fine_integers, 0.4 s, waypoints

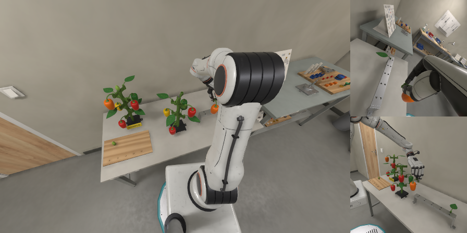R 583 -186 329, 0 -8 -100, -5 -100 8, 0, tips 22 53 176, 23 81 177, 10 64 89, -15 61 80, -31 59 73. Base. Camera 15 149 910, 60 -6 -80, -9 -100 0
58347,-18576,32866,30611,-713,43,0,2240,5327,17552,2310,8062,17685,952,6360,8910,-1469,6053,7956,-3101,5914,7257,0,0,0

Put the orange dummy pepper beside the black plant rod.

51285,-6882,39265,29899,-2452,-971,0,2543,7125,16942,2527,6418,17062,942,6301,8959,-1424,6037,7954,-3025,5889,7310,3,5,0
